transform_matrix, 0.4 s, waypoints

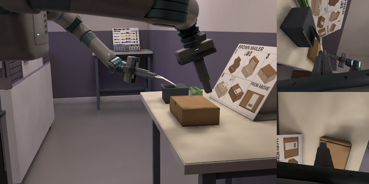R 690 2 133, 34 1 -94, -94 -4 -34, 0. L 540 377 128, 69 -71 -13, 19 0 98, 0. Base. Camera 375 -1050 350, 6 98 -20, 100 -7 -2
right matrix: 0.037 -0.940 0.340 0.690 -0.999 -0.037 0.008 0.002 0.005 -0.340 -0.941 0.133; gripper: 0.000
left matrix: 0.696 0.190 0.693 0.540 0.706 -0.001 -0.709 0.377 -0.134 0.982 -0.135 0.128; gripper: 0.000
base: 0.000 0.000 0.000

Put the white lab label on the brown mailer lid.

right matrix: 0.037 -0.940 0.338 0.690 -0.999 -0.037 0.007 0.002 0.005 -0.338 -0.941 0.132
left matrix: 0.681 0.191 0.707 0.577 0.720 0.005 -0.694 0.217 -0.136 0.982 -0.134 0.144
